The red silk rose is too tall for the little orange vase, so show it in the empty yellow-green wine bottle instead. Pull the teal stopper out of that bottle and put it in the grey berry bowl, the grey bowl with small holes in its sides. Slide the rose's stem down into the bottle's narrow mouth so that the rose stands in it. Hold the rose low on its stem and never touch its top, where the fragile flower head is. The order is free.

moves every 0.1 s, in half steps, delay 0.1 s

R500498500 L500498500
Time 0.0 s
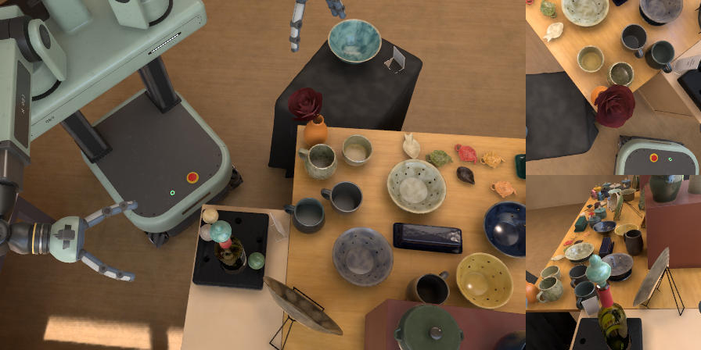C567 R423734314593537506502511401126t500425646i512574647m488574647e362711334 L524722435521593468428492431126t500575645i512426647m488426647e489676460

R500502500 L500502500
R500512500e500514500 L500512500e500514500
R500528500e500530500 L500528500e500530500
R500544500e500546500 L500544500e500546500
R500558500e500558500 L500558500e500558500
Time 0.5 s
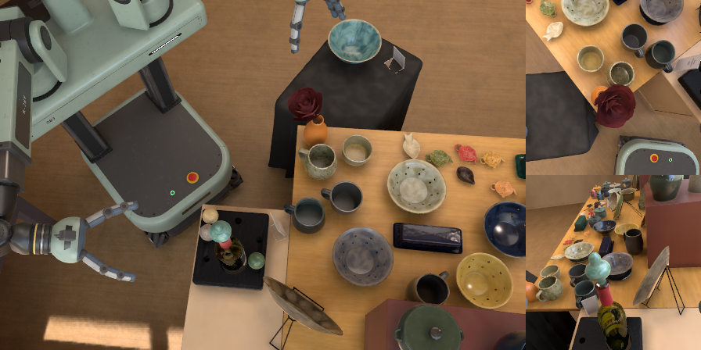C567 R423736314593537506502511401126t500425646i512574647m488574647e362714334 L524724435521593468428492431126t500575645i512426647m488426647e489678460

R500564500e500562500 L500564500e500564500
R500562500e500560500 L500562500e497560500
R500556500e500556500 L500556500e500556500
R500548500e500548500 L500546500e500548500
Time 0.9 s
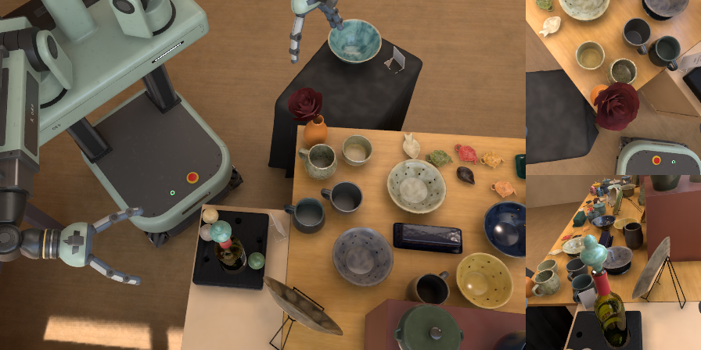C567 R423746314593537506502511401126t500425646i512574647m488574647e362723335 L524734435521593468428492431126t500575645i512426647m488426647e489688460

R499544498e500546500 L500544500e500546500
R499548498e500550500 L500548500e500550500
R500552500e500554500 L500552500e500554500
R502554499e500556500 L500554500e500556500
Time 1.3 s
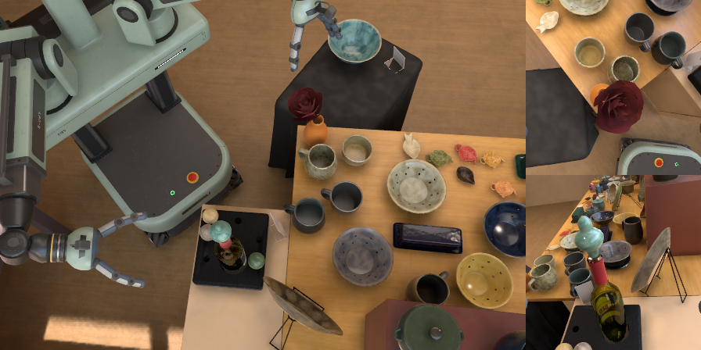C567 R423754314593537506502511401126t500425646i512574647m488574647e362731334 L524742435521593468428492431126t500575645i512426647m488426647e489696460

R502556499e500558500 L502556499e500556500
R500556500e500558500 L502556499e500558500
R500554500e500556500 L500554500e500556500
R500546500e500550500 L500546500e500550500
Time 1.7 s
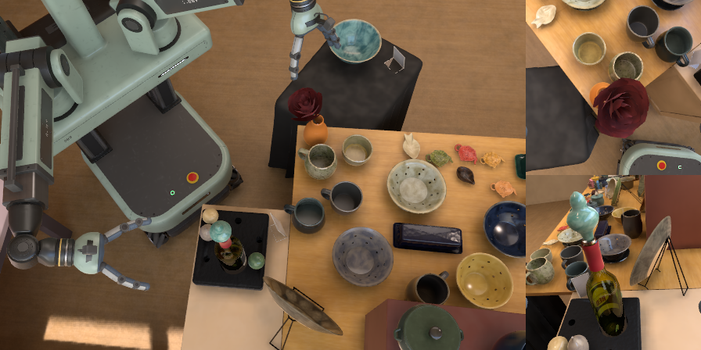C567 R423764314593537506502511401126t500425646i512574647m488574647e362741334 L524752435521593468428492431126t500575645i512426647m488426647e489705460

R500532500 L500532500
hold
hold
hold
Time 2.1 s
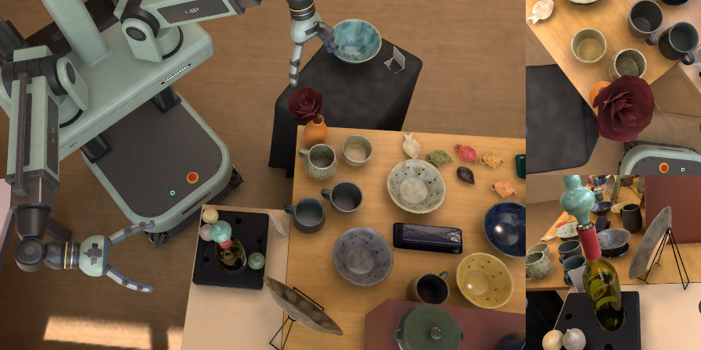C567 R423770314593537506502511401126t500425646i512574647m488574647e362747334 L524758435521593468429492431126t500575645i512426647m488426647e489712460

hold
hold
R506512500500498497500t500502500i500498500m500498500 L492500488498504501500t500498500i500503500m500503500
R514524501499494493500t500505500i500495500m500495500 L485498473497510500500t500488500i500512500m500512500
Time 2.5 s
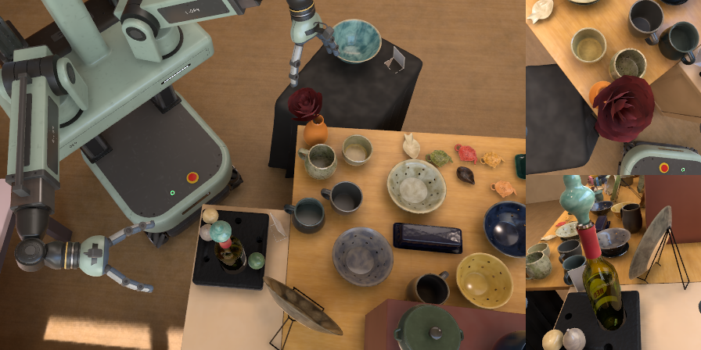C567 R423770314593537506502511401126t500425646i512574647m488574647e362747334 L524758435521593468428492431126t500575645i512426647m488426647e489712460

R527550504498486486500 L470498446493520501500t500488500i500512500m500512500
R539572503499480480500t500503501i500498501m500498501 L457496421490530501500t500489500i500511500m500511500
R551594507501474473500t500515504i500489503m500489503 L444494400486538502500t500493500i500511500m500511500
R559606508500470469500t500505502i500496501m500496501 L438492387483542501500t500494500i500510500m500510500
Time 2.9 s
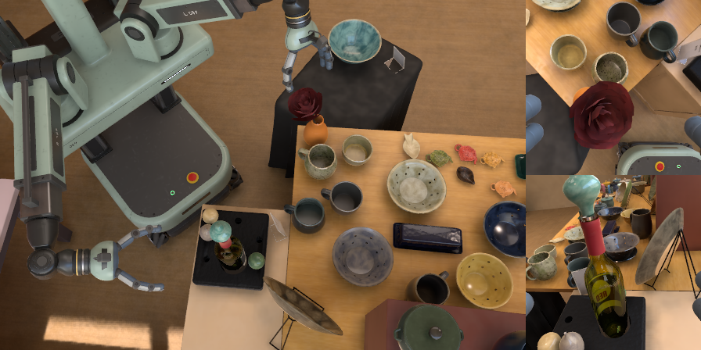C567 R427778314595530513511509401122t500430646i512569647m488569647e364755331 L519758426516591463421489440106t500562646i512439647m488439647e488712457

R563614509498470467500t500515503i500487502m500487502 L433492381479544500500t500495500i500504500m500504500
R565616508498470467500t500523501i500482502m500482502 L430492378476544499500t500494500i500503500m500503500
R562610508500470469500t500498499i500502499m500502499 L430492378472542498500t500500501i500504500m500504500
R553598507499474472500t500485496i500511497m500511497 L430492378470540499500t500487501i500515500m500515500
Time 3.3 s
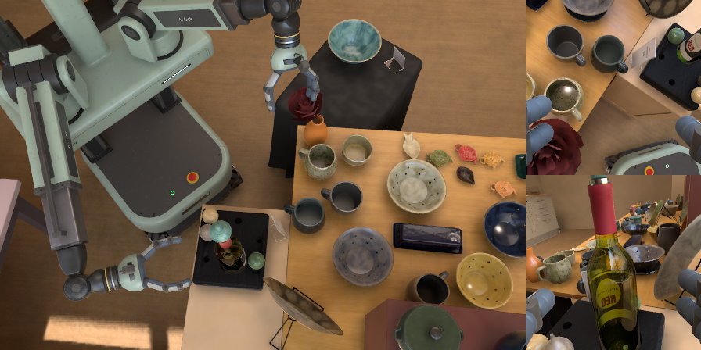C567 R438796316595512530529505405086t500450650i512553650m488553650e373778322 L508757406505586450409484462092t500556646i512446647m488446647e484714448

R542576506500480479500 L429494379467540499500t500498500i500501500m500501500
R528552505498486486500 L429496379466540500500t500487499i500508500m500508500
R515528503499492493500 L429496379466538500500t500504499i500493500m500493500
L430496378467538499500
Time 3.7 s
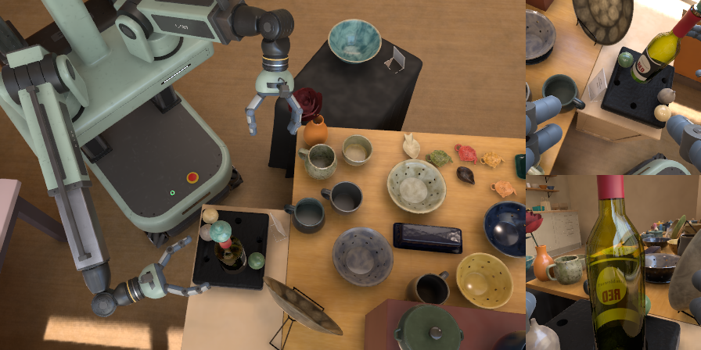C567 R444808317591501541541501409119t500431646i512567647m488567647e381797315 L496756386493576436403480487076t500548646i512454647m488454647e480717439

L430496378468538496500t500506499
L429498376468538493500
L429498376467536489500
L430498378467534486500
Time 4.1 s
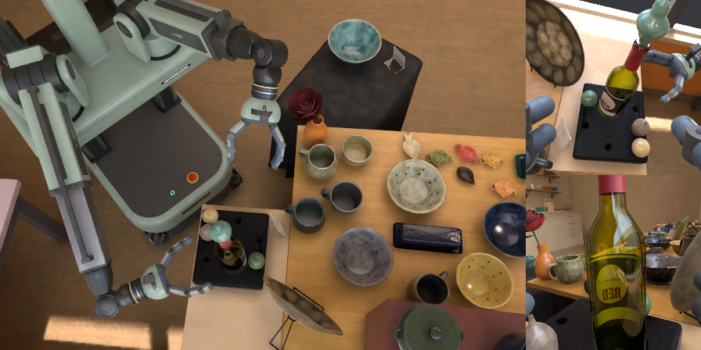C567 R445809317591500541541500409120t500430646i512567647m488567647e382799314 L484755366479564426402482512087t500553645i512448647m488448647e478722427

L434498385467530483500
L439498397470526483500
L451500421477520485500
L466498448484514490500
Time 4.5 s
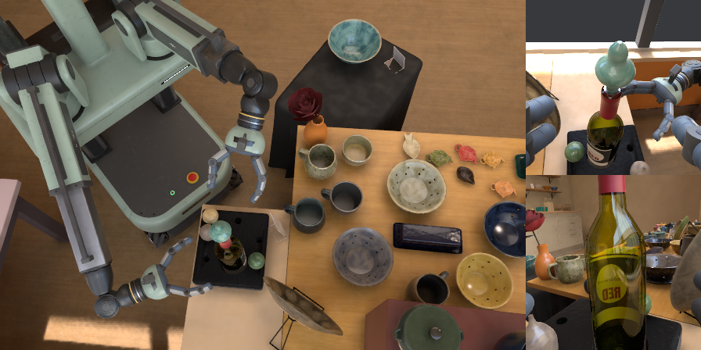C567 R445809317591500541541500409120t500430646i512567647m488567647e382799314 L473755347471553420405495531087t500553645i512448647m488448647e474727415

L481498471
hold
hold
hold
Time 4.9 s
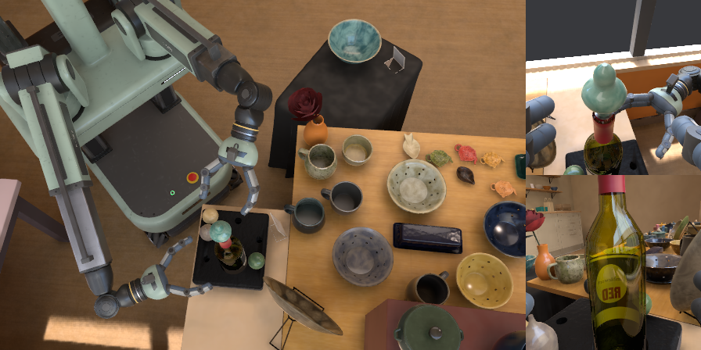C567 R445809317591500541541500409120t500430646i512567647m488567647e382799314 L469755342469550419406500535087t500553645i512448647m488448647e472729410

hold
hold
hold
R501498502 L503498500
R501496502
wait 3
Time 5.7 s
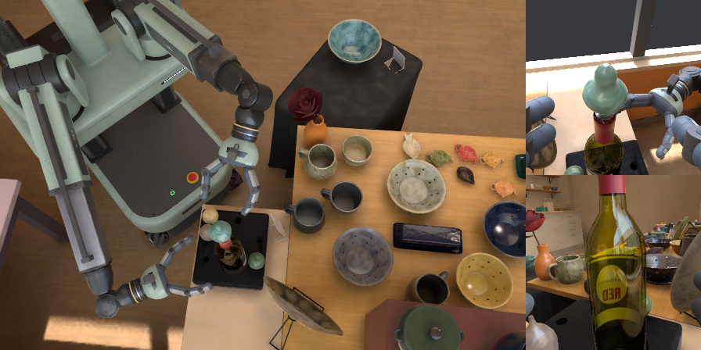C567 R445809317591500541541500409120t500430646i512567647m488567647e382799314 L469754342469550419406500535087t500553645i512448647m488448647e472729410

R511498504t500506500i500495500m500495500 L498502494t500491500i500504499m500504499
R521498509 L496508485
R541498518 L491516471t500493500i500504500m500504500
R558498525t500503500i500496500m500496500 L489524457t500499500i500505500m500505500
R568496531i500496500m500496500 L484528448500500497500i500506500m500506500
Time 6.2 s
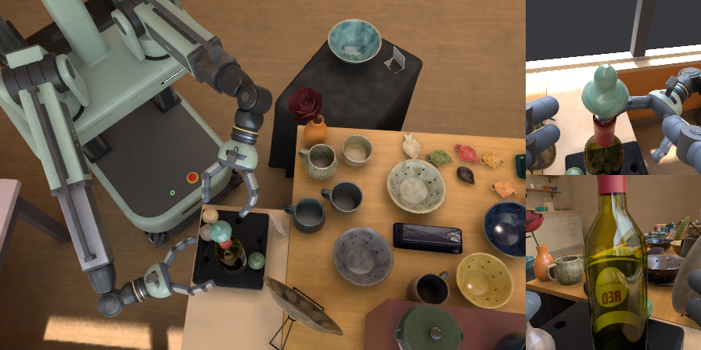C567 R448809319591500541541500409110t500436646i512563647m488563647e385799315 L469756340469550419406500535076t500545645i512452646m488452646e472730408

R573496533499500498500t500502500i500496500m500496500 L485530445
R568496531t500503500i500496500m500496500 L484528450t500499500i500505500m500505500
R559498526t500503500i500495500m500495500 L488524458500500500500t500497500i500505500m500505500
R544498521t500503500 L491518471i500505500m500505500
